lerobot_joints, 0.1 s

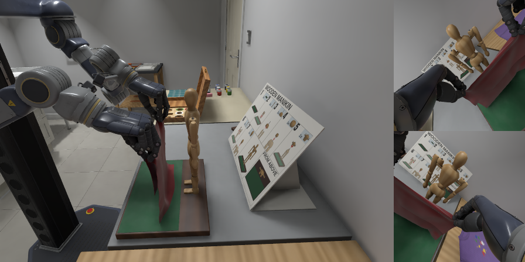R joints 51 51 -60 91 45 -62 0, 610 -231 223, 24 5 -97, 91 32 24, 0, tips 15 40 125, 25 49 126, 5 50 125, -10 43 56, -22 42 51. L joints -7 41 -40 91 -11 -89 43, 560 -20 224, 24 6 -97, -97 2 -23, 0, tips 15 -37 126, 25 -48 125, 8 -49 126, -10 -43 56, -22 -42 51. Torso joints 647. Base. Camera 811 -606 491, -20 87 -46, 98 21 -3
{"right_j1.pos": 51.1, "right_j2.pos": 50.6, "right_j3.pos": -60.5, "right_j4.pos": 90.7, "right_j5.pos": 45.1, "right_j6.pos": -61.7, "right_j7.pos": -0.2, "right_grip.pos": 0, "right_thumb_x.pos": 15.4, "right_thumb_y.pos": 40.1, "right_thumb_z.pos": 125.5, "right_index_x.pos": 25.1, "right_index_y.pos": 49.5, "right_index_z.pos": 125.5, "right_middle_x.pos": 5.2, "right_middle_y.pos": 49.6, "right_middle_z.pos": 125.3, "right_ring_x.pos": -10.1, "right_ring_y.pos": 43.1, "right_ring_z.pos": 55.9, "right_little_x.pos": -22.1, "right_little_y.pos": 42.2, "right_little_z.pos": 50.9, "left_j1.pos": -7.2, "left_j2.pos": 41.5, "left_j3.pos": -40.5, "left_j4.pos": 90.5, "left_j5.pos": -11.4, "left_j6.pos": -88.5, "left_j7.pos": 42.8, "left_grip.pos": 0, "left_thumb_x.pos": 15.3, "left_thumb_y.pos": -36.7, "left_thumb_z.pos": 125.7, "left_index_x.pos": 24.9, "left_index_y.pos": -47.9, "left_index_z.pos": 124.9, "left_middle_x.pos": 8.2, "left_middle_y.pos": -49.0, "left_middle_z.pos": 126.2, "left_ring_x.pos": -10.4, "left_ring_y.pos": -42.6, "left_ring_z.pos": 56.0, "left_little_x.pos": -21.9, "left_little_y.pos": -41.5, "left_little_z.pos": 50.9, "t1.pos": 646.8, "forward.pos": 0.0, "left.pos": 0.0, "turn_left.pos": 0.0}

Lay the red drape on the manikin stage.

{"right_j1.pos": 54.7, "right_j2.pos": 46.5, "right_j3.pos": -62.3, "right_j4.pos": 93.4, "right_j5.pos": 43.8, "right_j6.pos": -61.6, "right_j7.pos": -2.0, "right_grip.pos": 0, "right_thumb_x.pos": 16.9, "right_thumb_y.pos": 60.7, "right_thumb_z.pos": 116.9, "right_index_x.pos": 21.0, "right_index_y.pos": 40.0, "right_index_z.pos": 121.5, "right_middle_x.pos": 5.9, "right_middle_y.pos": 41.6, "right_middle_z.pos": 120.5, "right_ring_x.pos": -10.1, "right_ring_y.pos": 42.7, "right_ring_z.pos": 55.9, "right_little_x.pos": -21.7, "right_little_y.pos": 42.2, "right_little_z.pos": 51.0, "left_j1.pos": -7.6, "left_j2.pos": 38.0, "left_j3.pos": -41.6, "left_j4.pos": 92.2, "left_j5.pos": -13.2, "left_j6.pos": -88.8, "left_j7.pos": 44.3, "left_grip.pos": 0, "left_thumb_x.pos": 16.7, "left_thumb_y.pos": -59.0, "left_thumb_z.pos": 117.7, "left_index_x.pos": 20.8, "left_index_y.pos": -39.1, "left_index_z.pos": 121.3, "left_middle_x.pos": 5.4, "left_middle_y.pos": -39.5, "left_middle_z.pos": 120.7, "left_ring_x.pos": -10.1, "left_ring_y.pos": -42.2, "left_ring_z.pos": 56.2, "left_little_x.pos": -21.4, "left_little_y.pos": -41.2, "left_little_z.pos": 50.9, "t1.pos": 646.8, "forward.pos": 0.0, "left.pos": 0.0, "turn_left.pos": 0.0}
